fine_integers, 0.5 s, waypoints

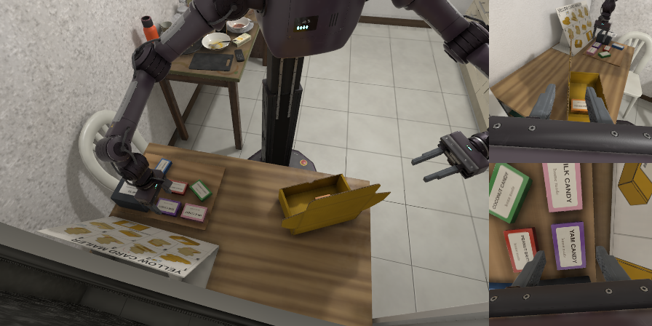R 354 -557 74, 8 10 -99, 91 -41 3, 74. L 526 193 301, 5 -93 -37, -100 -5 -1, 44. Base. Camera 804 -309 906, -55 6 -83, 18 98 -5
35436,-55690,7405,-25994,-16759,-1957,7388,52564,19312,30122,15234,-14596,10390,4364,0,0,0

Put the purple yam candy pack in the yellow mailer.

35362,-55662,2638,-25797,-16592,-1549,7388,52545,19322,30133,15221,-14591,10392,4364,11,2,-3
